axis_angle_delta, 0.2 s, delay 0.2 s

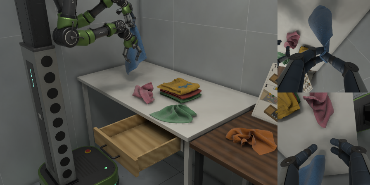R 399 -187 1001, 14 10 -99, -95 29 -10, 30, tips 0 -24 145, 12 23 147, -12 23 147. L 541 -14 1173, 23 -20 -95, 91 38 14, 0, tips 0 4 141, 12 -6 144, -12 -6 144. Base. Camera -584 -1572 1479, 55 74 -38, 79 -61 -5

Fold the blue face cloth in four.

right position: -0.3 -0.1 0.1; rotation: -0.76 0.65 -0.06 0.8; gripper: 1.5; thumb: 0.0 1.1 -0.3; index: 0.0 -0.8 -0.2; middle: 0.0 -0.8 -0.2
left position: 5.3 -3.9 0.1; rotation: 0.21 -0.13 -0.97 18.2; thumb: 0.0 -1.3 -0.7; index: 0.0 1.3 -0.6; middle: 0.0 1.3 -0.6
base: 0.0 0.0 0.0
